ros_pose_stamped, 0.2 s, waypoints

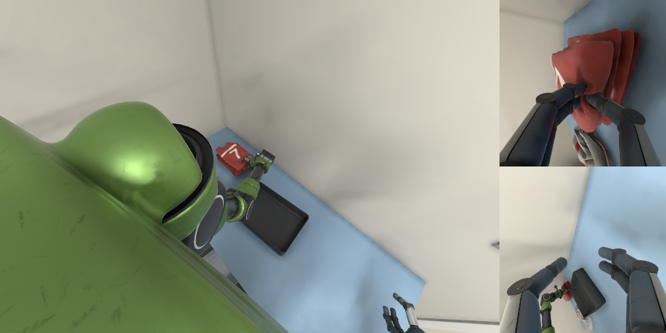R 447 -259 1012, 67 47 -58, -47 -33 -82, 46, tips 0 -32 145, 12 31 147, -12 31 147. L 538 606 918, 0 88 -47, 0 -47 -88, 0, tips 0 13 142, 12 -1 146, -12 -2 146. Base. Head 48 52. Camera 83 57 1780, 41 46 -79, 74 -67 0
right_pose: {position: {x: 0.4469, y: -0.2589, z: 1.0123}, orientation: {x: -0.788, y: 0.408, z: -0.213, w: 0.408}}
right_gripper: {position: 0.0459}
right_thumb: {thumb_x: 0.0000, thumb_y: -0.0319, thumb_z: 0.1453}
right_index: {index_x: 0.0115, index_y: 0.0309, index_z: 0.1466}
right_middle: {middle_x: -0.0115, middle_y: 0.0313, middle_z: 0.1468}
left_pose: {position: {x: 0.5384, y: 0.6058, z: 0.9183}, orientation: {x: -0.859, y: 0.003, z: -0.001, w: 0.513}}
left_gripper: {position: 0.0000}
left_thumb: {thumb_x: 0.0000, thumb_y: 0.0127, thumb_z: 0.1424}
left_index: {index_x: 0.0115, index_y: -0.0015, index_z: 0.1463}
left_middle: {middle_x: -0.0115, middle_y: -0.0019, middle_z: 0.1456}
base: {forward: 0.0000, left: 0.0000, turn_left: 0.000}
head: {pan: 0.837, tilt: 0.907}

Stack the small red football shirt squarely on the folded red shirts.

right_pose: {position: {x: 0.4469, y: -0.2588, z: 1.0124}, orientation: {x: -0.788, y: 0.408, z: -0.213, w: 0.408}}
right_gripper: {position: 0.0456}
right_thumb: {thumb_x: 0.0000, thumb_y: -0.0323, thumb_z: 0.1455}
right_index: {index_x: 0.0115, index_y: 0.0307, index_z: 0.1466}
right_middle: {middle_x: -0.0115, middle_y: 0.0318, middle_z: 0.1467}
left_pose: {position: {x: 0.5387, y: 0.6035, z: 0.9169}, orientation: {x: -0.856, y: -0.001, z: 0.002, w: 0.518}}
left_thumb: {thumb_x: 0.0000, thumb_y: -0.0111, thumb_z: 0.1299}
left_index: {index_x: 0.0115, index_y: 0.0211, index_z: 0.1324}
left_middle: {middle_x: -0.0115, middle_y: 0.0178, middle_z: 0.1341}
head: {pan: 0.835, tilt: 0.908}
